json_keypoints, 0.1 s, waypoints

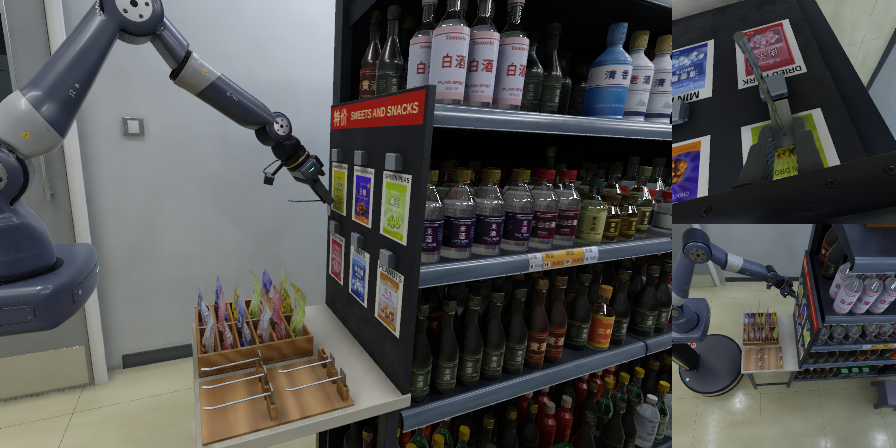R 698 117 1057, 64 6 -76, -8 100 1, 21. Camera 370 -758 1203, 37 90 -22, 93 -37 3
{"arm": {"points": [621.4, 110.5, 1148.7, 700.0, 96.7, 1056.8, 696.8, 137.6, 1057.0]}}

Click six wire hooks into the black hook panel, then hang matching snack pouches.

{"arm": {"points": [624.5, 109.7, 1146.6, 702.8, 100.1, 1054.8, 700.2, 132.6, 1055.0]}}
